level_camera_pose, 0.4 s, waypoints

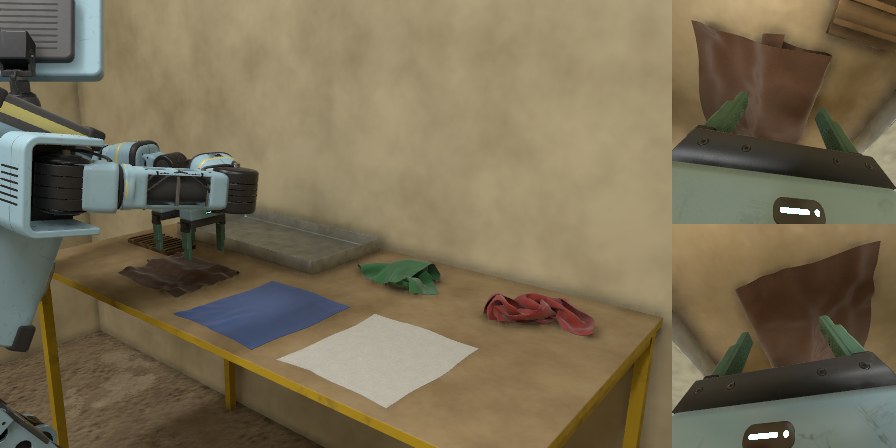R -339 496 1586, 0 100 0, -65 0 -76, 94. L -433 496 1662, 1 100 -1, 65 0 76, 94. Base. Camera 1366, 0 26 97, 100 -1 0
R415624646500600500435500424094 L392624666501600499565500576094 B500500500

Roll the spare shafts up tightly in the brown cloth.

R416627647500600500435500424110 L392627666501600499565500576110
